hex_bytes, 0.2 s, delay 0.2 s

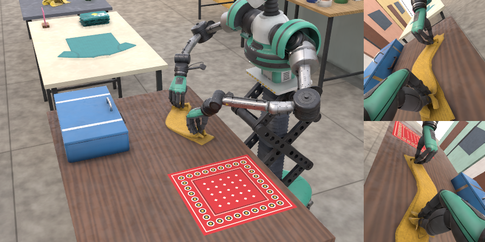R -20 930 1771, -1 100 -4, -19 -4 -98, 0, tips 13 35 124, 21 47 125, 3 48 126, -12 47 122, -28 49 109. L 53 928 1543, -3 100 5, 70 6 -71, 0, tips 15 -38 125, 23 -50 126, 5 -49 126, -12 -47 122, -28 -49 110. Base. Camera 960, -1 50 87, 100 2 0

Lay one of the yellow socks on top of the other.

7FC7E6800800800800FFF7FC7D182280683C8217F983380D7F98208077F98278067FD813800800800800FFF7F883782480A7D38187F97DA80E7F97E48077F97E6806800800800
